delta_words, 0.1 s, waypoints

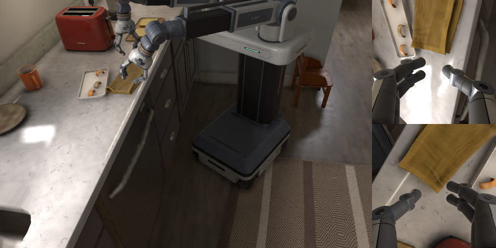R -321 675 1266, -8 99 -7, -85 -10 -51, 40, tips 0 -29 145, 12 28 147, -12 28 146. L -278 673 1029, -56 82 12, 80 57 -16, 27, tips 0 22 145, 12 -21 146, -12 -21 146. Camera 1682, -5 68 73, 100 7 0

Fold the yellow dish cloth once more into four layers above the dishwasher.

R right 21 down 13 near 1 tipnear 1 ccw 29 tipleft 1t500500500i500500500m500500500 L right 73 up 21 near 33 tipaway 0 close 1t500500500i500500500m500500501
